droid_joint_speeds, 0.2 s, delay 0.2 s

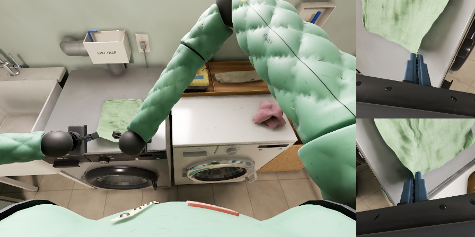R joints 94 -7 -132 121 -136 78 54, 489 155 41, 56 0 -83, 83 0 56, 2. L joints 75 83 -123 140 11 -56 -2, 476 391 56, 56 0 -83, -83 -1 -56, 1. Torso joints 825. Base. Head 0 56. Camera 132 8 721, 55 0 -83, 0 -100 1

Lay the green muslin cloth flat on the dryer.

[0.04, 0.17, 0.11, -0.01, 0.21, -0.30, -0.23, 0.95, 0.15, -0.04, 0.06, -0.03, 0.60, -0.08, -0.34, 1.00, 0.000, 0.000, 0.000, 0.00, 0.00, 0.00]
